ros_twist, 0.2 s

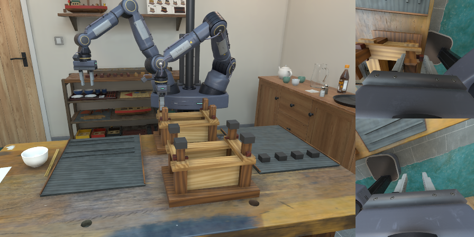R 248 -553 281, 0 0 -100, -1 -100 0, 40. L 328 -149 178, 0 -1 -100, -98 -20 0, 48. Base. Camera 1590 -26 562, -94 -3 -34, -3 100 0

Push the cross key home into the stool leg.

right_twist: {linear: {x: 0.000, y: 0.000, z: 0.000}, angular: {x: 0.00, y: 0.00, z: 0.00}}
right_gripper: {position: 0.040}
left_twist: {linear: {x: 0.021, y: 0.007, z: 0.001}, angular: {x: -0.01, y: 0.01, z: 0.00}}
left_gripper: {position: 0.020}
cmd_vel: {linear: {x: 0.000, y: 0.000}, angular: {z: 0.00}}
